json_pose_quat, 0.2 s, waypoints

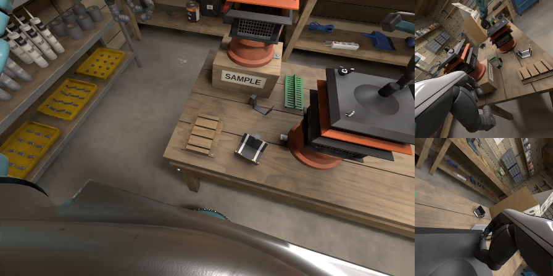R 571 -351 240, -6 -16 -98, 72 -69 7, 2, tips 18 34 106, 18 58 108, 6 45 65. L 576 334 281, 0 0 -100, -43 90 0, 15, tips 17 -26 106, 17 -68 107, 6 -44 74. Base. Camera 168 18 512, 45 13 -88, 27 -96 0
{"right": {"position": [0.571, -0.351, 0.240], "rotation": [0.063, 0.918, 0.386, -0.060], "gripper": 0.002, "thumb": [0.018, 0.034, 0.106], "index": [0.018, 0.058, 0.108], "middle": [0.006, 0.045, 0.065]}, "left": {"position": [0.576, 0.334, 0.281], "rotation": [0.001, -0.223, 0.975, -0.001], "gripper": 0.015, "thumb": [0.017, -0.026, 0.106], "index": [0.017, -0.068, 0.107], "middle": [0.006, -0.044, 0.074]}, "base": [0.000, 0.000, 0.000]}

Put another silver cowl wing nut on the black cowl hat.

{"right": {"position": [0.571, -0.351, 0.251], "rotation": [0.063, 0.919, 0.386, -0.058], "gripper": 0.000, "thumb": [0.018, 0.035, 0.106], "index": [0.019, 0.055, 0.107]}, "left": {"position": [0.575, 0.334, 0.281], "index": [0.018, -0.068, 0.107]}}
